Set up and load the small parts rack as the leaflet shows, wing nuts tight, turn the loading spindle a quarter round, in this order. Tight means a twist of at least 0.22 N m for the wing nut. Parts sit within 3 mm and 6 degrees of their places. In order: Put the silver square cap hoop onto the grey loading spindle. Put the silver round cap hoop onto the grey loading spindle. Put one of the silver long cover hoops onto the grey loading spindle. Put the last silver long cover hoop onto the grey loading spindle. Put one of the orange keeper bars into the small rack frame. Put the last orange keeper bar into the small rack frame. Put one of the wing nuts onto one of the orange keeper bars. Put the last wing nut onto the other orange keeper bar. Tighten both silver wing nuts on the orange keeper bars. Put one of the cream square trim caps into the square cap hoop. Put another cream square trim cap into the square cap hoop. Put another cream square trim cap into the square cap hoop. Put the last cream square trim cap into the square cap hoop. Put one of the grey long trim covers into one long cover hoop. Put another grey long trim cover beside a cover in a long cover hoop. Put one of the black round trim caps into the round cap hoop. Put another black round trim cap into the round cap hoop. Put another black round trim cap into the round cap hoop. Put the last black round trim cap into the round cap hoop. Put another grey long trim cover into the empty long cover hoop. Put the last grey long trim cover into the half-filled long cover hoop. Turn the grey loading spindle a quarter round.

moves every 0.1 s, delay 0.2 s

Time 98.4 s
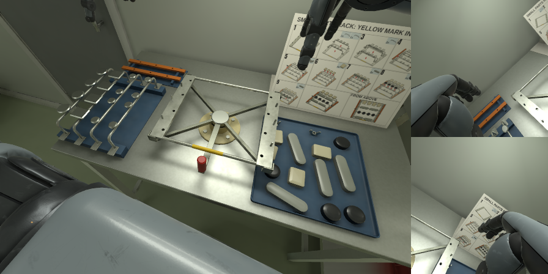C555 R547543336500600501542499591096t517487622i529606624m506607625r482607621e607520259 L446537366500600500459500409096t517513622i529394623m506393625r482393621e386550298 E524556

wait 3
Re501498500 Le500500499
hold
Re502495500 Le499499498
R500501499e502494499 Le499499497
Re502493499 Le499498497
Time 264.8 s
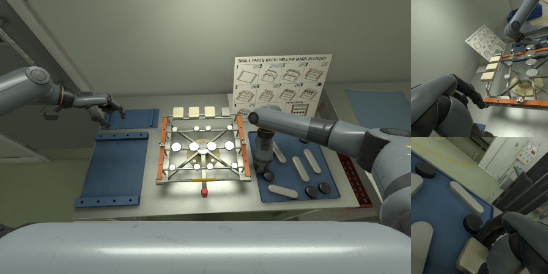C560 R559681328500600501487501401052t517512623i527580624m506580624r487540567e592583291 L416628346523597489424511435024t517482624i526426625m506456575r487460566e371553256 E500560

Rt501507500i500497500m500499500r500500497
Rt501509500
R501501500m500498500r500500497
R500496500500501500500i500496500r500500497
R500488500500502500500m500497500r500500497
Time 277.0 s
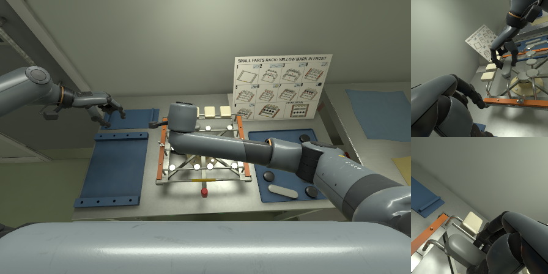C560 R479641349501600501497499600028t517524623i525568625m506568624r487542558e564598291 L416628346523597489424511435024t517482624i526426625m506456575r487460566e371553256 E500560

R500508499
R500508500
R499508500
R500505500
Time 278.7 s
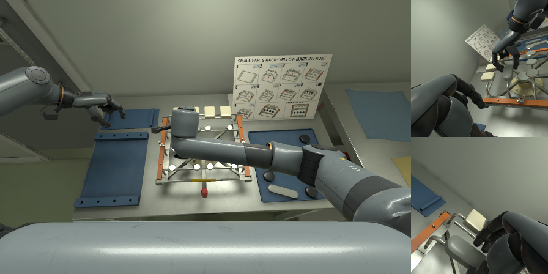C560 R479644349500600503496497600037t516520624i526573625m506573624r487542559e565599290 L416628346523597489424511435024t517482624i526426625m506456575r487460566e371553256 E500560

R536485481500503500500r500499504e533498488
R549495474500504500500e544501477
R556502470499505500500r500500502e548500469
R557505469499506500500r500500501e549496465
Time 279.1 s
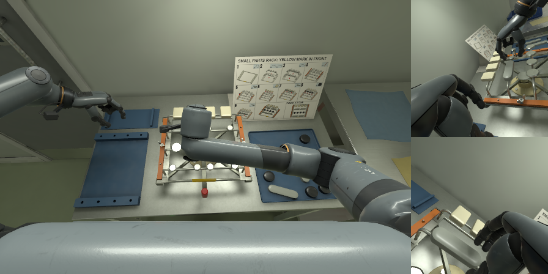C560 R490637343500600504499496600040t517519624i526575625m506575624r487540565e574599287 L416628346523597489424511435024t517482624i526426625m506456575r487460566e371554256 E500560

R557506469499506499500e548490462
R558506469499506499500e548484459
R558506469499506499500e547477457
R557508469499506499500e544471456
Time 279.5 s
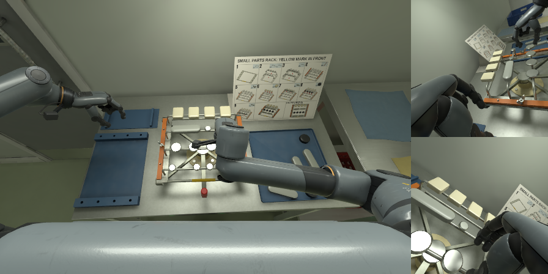C560 R514639329500600503507497600040t517518624i526575625m506575624r487540566e594597273 L416628346523597489424511435024t517482624i526426625m506456575r487460566e371554256 E500560

R555515470499505500500e537466457
R552523472499505500500e531465459
R548532473499505500500e522468465
R545538475499505499500e515474471
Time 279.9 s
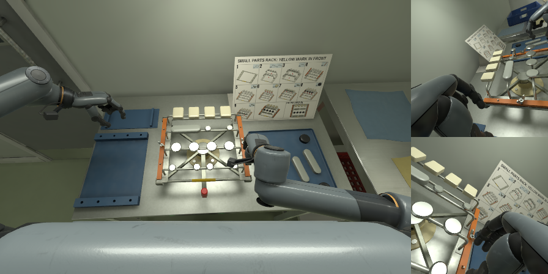C560 R538643316500600502515498599040t517518624i526575625m506575624r487540566e613584254 L416628346523597489424511435024t517482624i526426625m506456575r487460566e371553256 E500560

R545541476499505499500e511477476
R544540476500504500500e507481480
R544540475500504500500
R542537477500504500500
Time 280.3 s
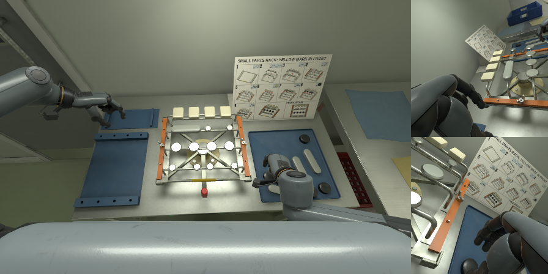C560 R558659306501600501522499598040t517518624i526575625m506575624r487540566e621573241 L416628346523597489424511435024t517482624i526426625m506456575r487460566e371554256 E500560

R532528482500503500500
R520518488499502500500
R510509494
hold
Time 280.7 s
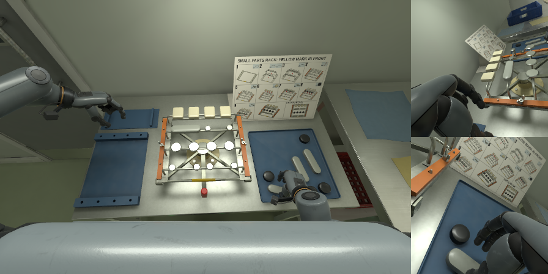C560 R573673297500600501526499597040t517518624i526575625m506575624r487540566e622568234 L416628346523597489424511435024t517482624i526426625m506456575r487460566e371553256 E500560

R500500501
hold
R500501500
R500504501
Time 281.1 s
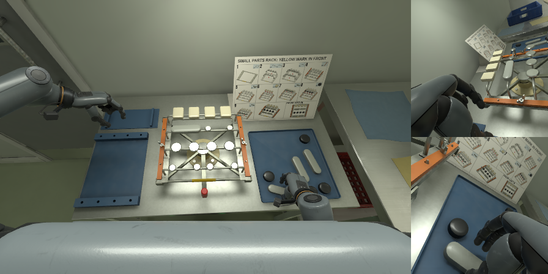C560 R575675296501600500527500596040t517518624i526575625m506575624r487540566e622568233 L416628346523597489424511435024t517482624i526426625m506456575r487460566e371553256 E500560

R500508502500501500500
R499512502
R499513501
R500512500
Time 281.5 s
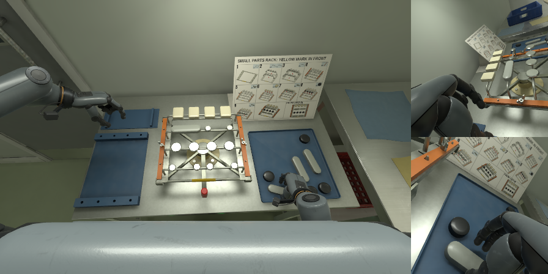C560 R575677297501600500527500596040t517518624i526575625m506575624r487540566e622569233 L416628346523597489424511435024t517482624i526426625m506456575r487460566e371553256 E500560

R500509499
R500505499
hold
hold
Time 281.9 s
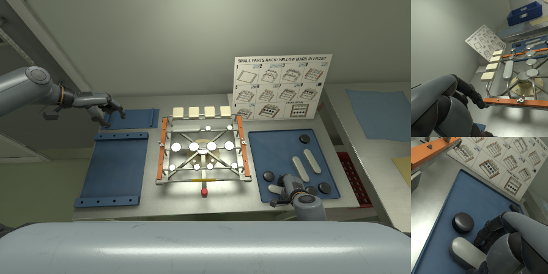C560 R574681297501600500528499596040t517518624i526575625m506575624r487540566e620574233 L416628346523597489424510435024t517482624i526426625m506456575r487460566e371553256 E500560

Rt500503500i500497500m500497500
Rt500505500i500495500m500495500
hold
Rt501505500i500495500m500495500
Rt501505500i500495500m500495500
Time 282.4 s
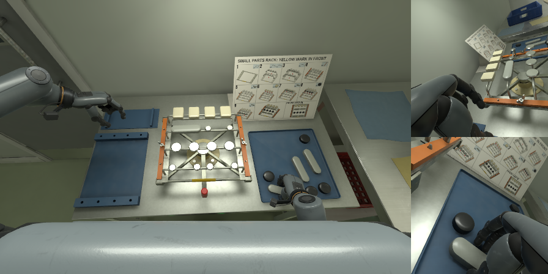C560 R575681297500600500527500596037t516519624i526573625m506572624r487540566e620574233 L416628346523597489424511435024t517482624i526426625m506456575r487460566e371553256 E500560

Rt501505500i500495500m500495500
Rt500506500i500495500m500495500
Rt500501500i499495500m500501500
Rt501505499i500498499m500499499
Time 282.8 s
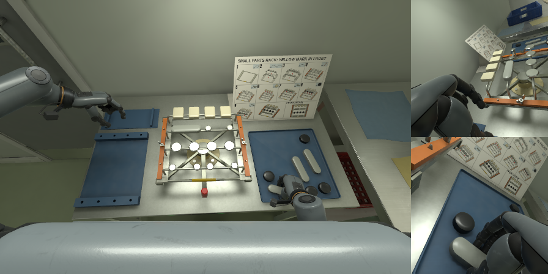C560 R575681297500600500527500596030t516521624i525568625m506567625r487540566e620574233 L416628346523597489424511435024t517482624i526426625m506456575r487460566e371554256 E500560

Rt501509498i500497499m500497498r500500498
R501501500i500498499r500500497
R500495500e502495503
R499487502i500497499r500500497e504490504
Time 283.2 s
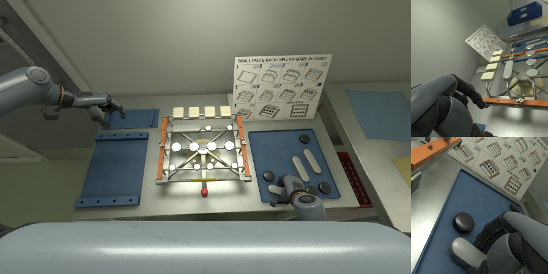C560 R575681297500600500528500596028t516522624i525566625m506566624r487540565e620574233 L416628346523597489424511435024t517482624i526426625m506456575r487460566e371553256 E500560

R492473508501499500500e506485506
R484461515500497500500r500500497
R473455522500496500500
R465456528500495499500r500500497
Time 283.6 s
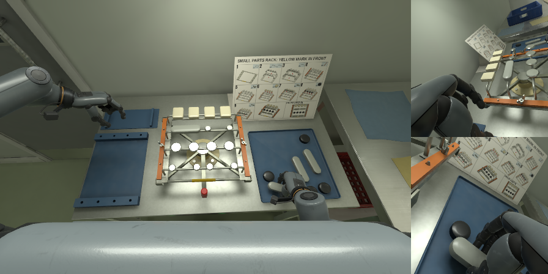C560 R572673299500600501527499596028t517522624i525566624m506566624r487540562e621570234 L416628346523597489424510435024t517482624i526426625m506456575r487460566e371553256 E500560

R462456531500495499500
R462457532500495500500
R461459532500494500500r500501499e493514530
R459464532500494500500e489519535
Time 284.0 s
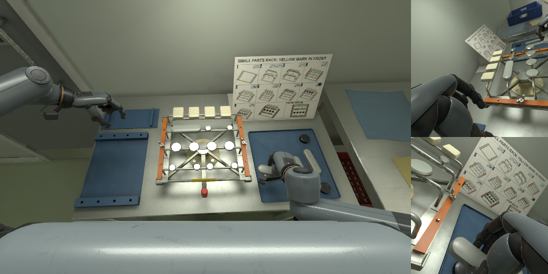C560 R558654311501600501520499598028t517522624i525566624m506566624r487540559e622569241 L416628346523597489424511435024t517482624i526426625m506456575r487460566e371553256 E500560

R456474535500494500500e481528539
R453485538500493500500e473532543
R450494540500493500500e466532545
R449499541500493500500e462527546
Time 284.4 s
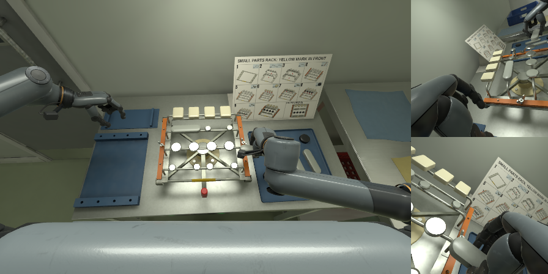C560 R540641325501600501511499599028t517522624i525566624m506566624r487541558e617577256 L416628346523597489424510435024t517482624i526426625m506456575r487460566e371553256 E500560

R450501540500493500500e460520543
R453501537501493501500e462513538
R464501528501495501500
R478502518501497501500
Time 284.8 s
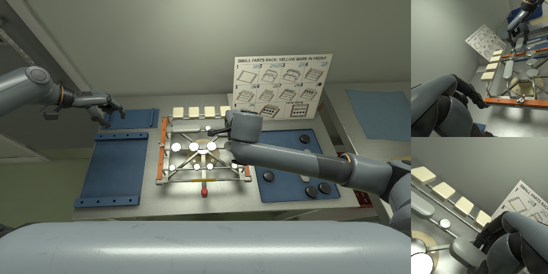C560 R518641343501600500501500600028t517522624i525566624m506566624r487541558e601589275 L416628346523597489424510435024t517482624i526426625m506456575r487460566e371553256 E500560

R491501509
hold
R501500500
hold
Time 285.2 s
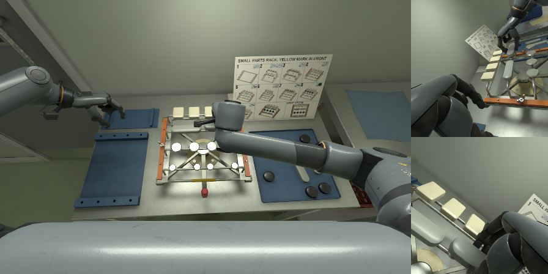C560 R510641350501600501497499600028t517522624i525566624m506566624r487541558e592591284 L416628346523597489424510435024t517482624i526426625m506456575r487460566e371553256 E500560

hold
hold
R500503500500498499500
R500506500500496499500
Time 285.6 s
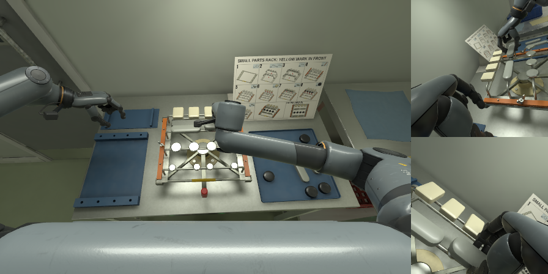C560 R510641350500600501497499600028t517522624i525566624m506566624r487541558e591591284 L416628346523597489424510435024t517482624i526426625m506456575r487460566e371553256 E500560

R500508500
R500508500
R500508500
R500508500
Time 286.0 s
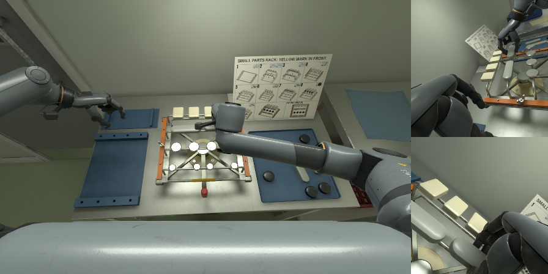C560 R510644350501600501493499600028t517522624i525566624m506566624r487541558e591591283 L416628346523597489424510435024t517482624i526426625m506456575r487460566e371553256 E500560

hold
R500501500
hold
hold
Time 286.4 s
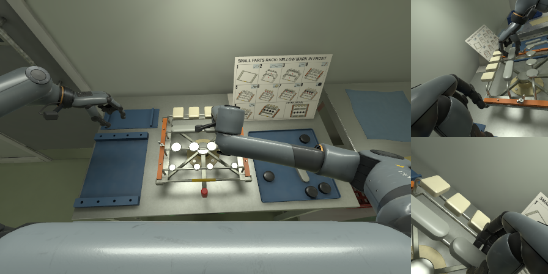C560 R510646350501600501493499600028t517522624i525566624m506566624r487541558e591592283 L416628346523597489424511435024t517482624i526426625m506456575r487460566e371553256 E500560

Rt500504500i500498500m500498500
R500499500t500499500i500499500m500499500
Ri500501500m500501500
Rt500498500i500502500m500502500
Rt500498500i500503500m500503500
R500499500t500497500i500503500m500503500
R501495499t500493500i501510500m500510500r500499503
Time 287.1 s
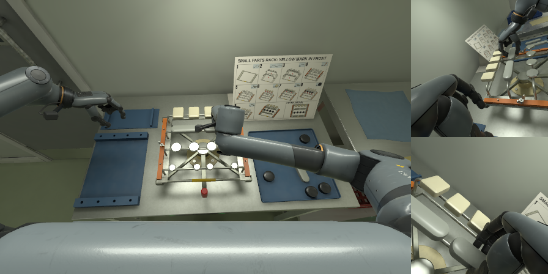C560 R510646350501600501493499600031t517520624i525568625m506568624r487541558e591592283 L416628346523597489424510435024t517482624i526426625m506456575r487460566e371553256 E500560

R505490497500498500500t500492500i501512500m500512500r500499505
R516486490500492500500t500494500r500499506
R528486482500485500500r500500505e539475482
R541491473500479501500m500502500r500500504e551462471
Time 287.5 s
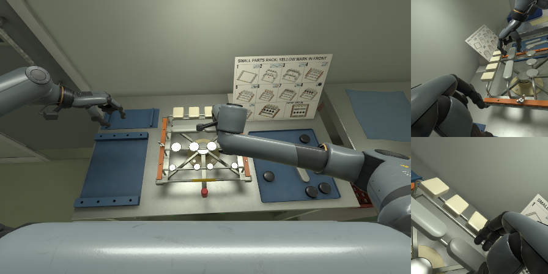C560 R511643349501600501490499600049t517513624i526579625m506578625r487540562e593591282 L416628346523597489424511435024t517482624i526426625m506456575r487460566e371553256 E500560

R551498466500474501500e555450460
R554503463499472500500
R553507464499472500500
R547519468499475500500
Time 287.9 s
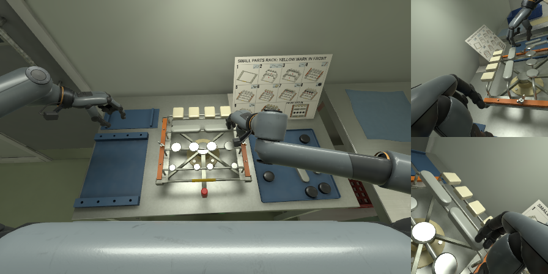C560 R529640337501600502458499591053t516511624i527581625m506581625r487540566e612577271 L416628346523597489424511435024t517482624i526426625m506456575r487460566e371554256 E500560

R543531471499477500500
R539542474499479500500
R537549476499481500500
R534551477499483500500
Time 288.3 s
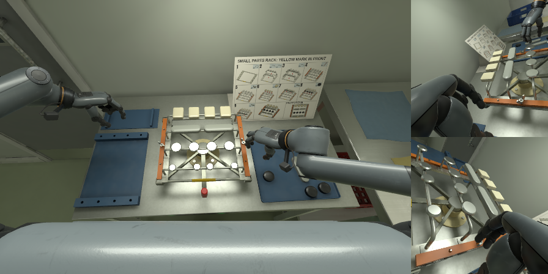C560 R549650323501600502428500570053t516511624i527581625m506582625r487540567e623557257 L416628346523597489424511435024t517482624i526426625m506456575r487460566e371554256 E500560

R531547479500484500500
R524535484500487500500
R516523489499491500500
R508511495
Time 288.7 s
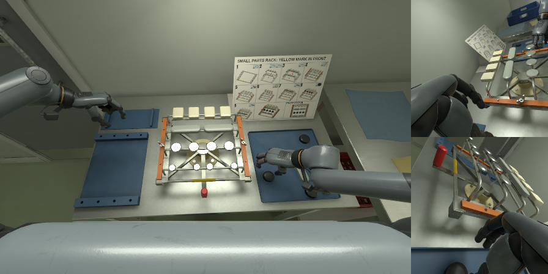C560 R563670314501600502413500550053t516511624i527581625m506582625r487540567e622556259 L416628346523597489424510435024t517482624i526426625m506456575r487460566e371554256 E500560

R502503498
R499500499500500500500
hold
hold
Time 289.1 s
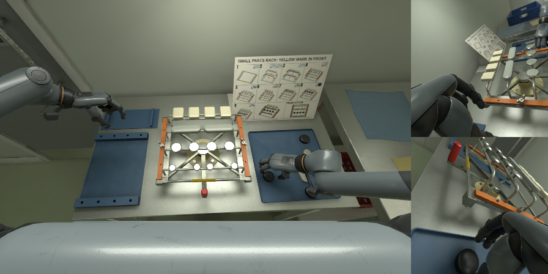C560 R566674312500600501411500545053t516511624i527581625m506582625r487540567e622556263 L416628346523597489424510435024t517482624i526426625m506456575r487460566e371554256 E500560

R499505500
R498510499
R499513499
R500513500
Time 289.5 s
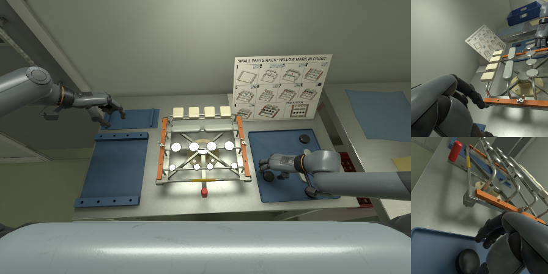C560 R565676312500600501411500545053t516511624i527581625m506582625r487540567e621556263 L416628346523597489424510435024t517482624i526426625m506456575r487460566e371554256 E500560

R500511500
R500508500
R500505500
hold
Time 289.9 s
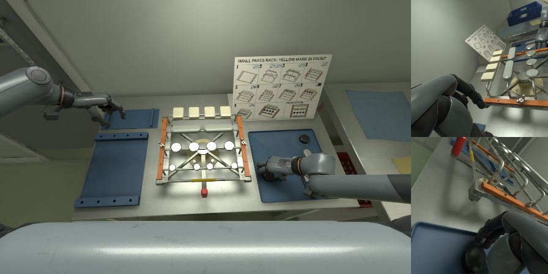C560 R565681312500600501411500545053t516511624i527581625m506582625r487540567e620561264 L416628346523597489424511435024t517482624i526426625m506456575r487460566e371554256 E500560

Rt500501500
hold
Rt500504500i500497500m500497500
Rt500505500i500495500m500495500
hold
Ri500495500m500495500
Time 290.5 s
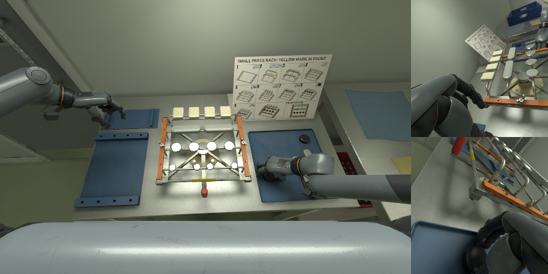C560 R565681312500600501411500545054t516511624i527581625m506581624r487540567e620562264 L416628346523597489424511435024t517482624i526426625m506456575r487460566e371554256 E500560

Rt501505500i500495500m500495500
Ri500495500m500495500
Rt501505500i500495500m500495500
Rt500505500i500495500m500495500
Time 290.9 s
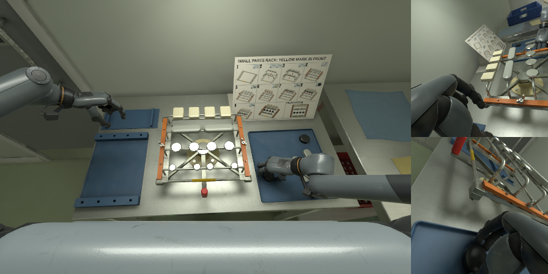C560 R565681312501600501411500545046t516513624i526576625m506575624r487540567e620562264 L416628346523597489424511435024t517482624i526426625m506456575r487460566e371554256 E500560

Rt500501500i499495500m500499500
Ri499494500m500501500
Rt501505499i500498499m500498499
Rt501510499i500498499m500496499r500500497
R502501499
